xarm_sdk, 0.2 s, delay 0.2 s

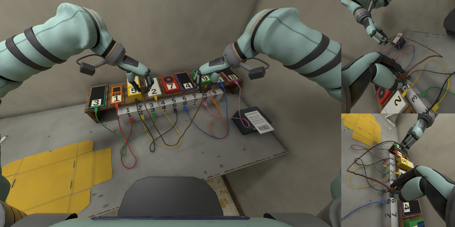R 426 -114 264, -1 0 -100, 31 95 0, 6, tips 13 30 105, 21 46 106, 5 49 105. L 424 95 265, 0 0 -100, -9 100 0, 12, tips 12 -26 104, 19 -51 105, 5 -50 105. Base. Head 0 48. Camera 123 0 535, 59 0 -81, 0 -100 0
right.set_servo_cartesian([425.9, -114.1, 264.5, 180.0, -0.3, 161.8])
right.set_gripper_position(60)
right.move_thumb(12.7, 29.6, 104.7)
right.move_index(21.2, 46.4, 106.2)
right.move_middle(5.0, 49.2, 105.3)
left.set_servo_cartesian([424.3, 95.0, 264.9, -179.7, 0.1, -175.1])
left.set_gripper_position(122)
left.move_thumb(12.1, -26.3, 104.2)
left.move_index(19.3, -51.0, 104.8)
left.move_middle(4.8, -49.9, 105.4)
base.move(0.0, 0.0, 0.0)
head.move(-0.1, 48.1)

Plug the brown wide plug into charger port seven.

right.set_servo_cartesian([417.0, -125.6, 257.0, 179.9, 0.1, 165.8])
right.set_gripper_position(0)
right.move_thumb(16.1, 49.5, 96.8)
right.move_index(17.9, 35.0, 101.7)
right.move_middle(4.7, 41.4, 101.7)
left.set_servo_cartesian([429.1, 63.5, 245.0, -179.7, 0.0, -173.7])
left.set_gripper_position(5)
left.move_thumb(13.4, -46.3, 96.5)
left.move_index(18.6, -41.7, 101.4)
left.move_middle(4.2, -39.6, 100.5)
base.move(0.0, -0.1, 0.0)
